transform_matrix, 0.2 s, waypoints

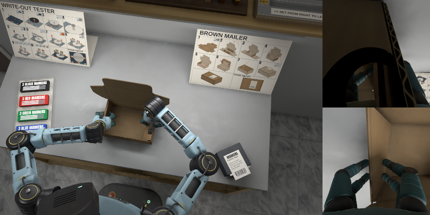R 492 -112 875, -1 9 -100, -1 100 9, 26, tips 18 -22 129, 19 21 130, -19 20 130, -19 -22 130. L 490 116 847, 59 5 -81, -4 100 3, 4, tips 18 9 129, 19 -11 128, -19 -12 128, -19 8 128. Base. Camera 122 -240 2165, 33 7 -94, 17 -99 -2
right matrix: -1.000 -0.009 -0.005 0.492 -0.009 0.996 0.085 -0.112 0.004 0.085 -0.996 0.875; gripper: 0.026; thumb: 0.018 -0.022 0.129; index: 0.019 0.021 0.130; middle: -0.019 0.020 0.130; ring: -0.019 -0.022 0.130
left matrix: -0.809 -0.040 0.587 0.490 -0.016 0.999 0.045 0.116 -0.588 0.027 -0.809 0.847; gripper: 0.004; thumb: 0.018 0.009 0.129; index: 0.019 -0.011 0.128; middle: -0.019 -0.012 0.128; ring: -0.019 0.008 0.128
base: 0.000 0.000 0.000

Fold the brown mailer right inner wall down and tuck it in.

right matrix: -1.000 -0.009 -0.007 0.494 -0.010 0.996 0.083 -0.111 0.006 0.083 -0.997 0.874; gripper: 0.007; thumb: 0.018 -0.018 0.128; index: 0.019 0.012 0.128; middle: -0.019 0.013 0.128; ring: -0.019 -0.014 0.128
left matrix: -0.809 -0.040 0.586 0.492 -0.016 0.999 0.046 0.116 -0.587 0.028 -0.809 0.845; gripper: 0.000; thumb: 0.019 0.000 0.125; index: 0.019 0.000 0.123; middle: -0.019 0.000 0.124; ring: -0.019 -0.007 0.121
